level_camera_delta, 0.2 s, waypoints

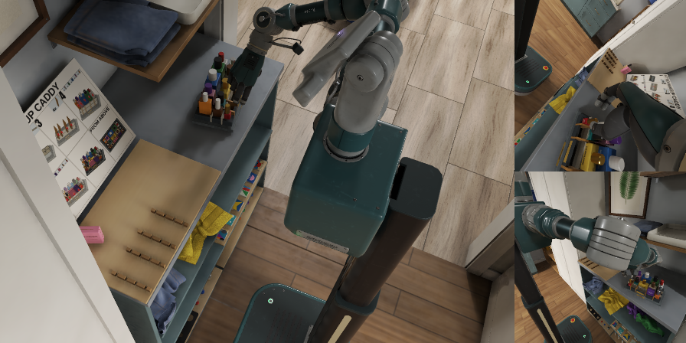R 33 1176 1016, -19 98 4, -36 -4 -93, 32, tips 15 23 124, 24 70 125, 6 71 125, -10 40 66, -21 39 60. Base. Camera 1321, 5 84 54, 100 -6 0

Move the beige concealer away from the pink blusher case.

R471499353503488506500t500500500i500500500m500500500r500500500l500500500 B500500501
